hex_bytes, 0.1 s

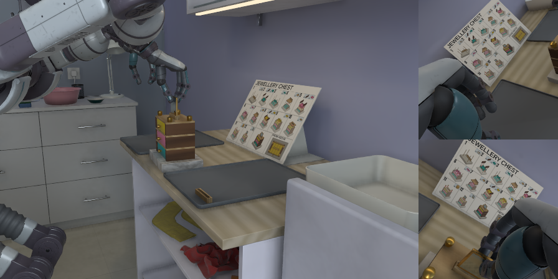R -122 154 1282, 8 100 1, 93 -8 37, 0, tips 21 48 153, 34 69 154, 9 69 154. L -273 119 1597, 5 100 0, -100 5 8, 28, tips 22 -34 153, 34 -83 155, 9 -82 154. Base. Camera 388, 0 23 97, 100 0 0

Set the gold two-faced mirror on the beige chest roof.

8008007F9800800800FFF7FA7B881380782081380182780D800800800800800800C2D800800800800800800800800800800800800
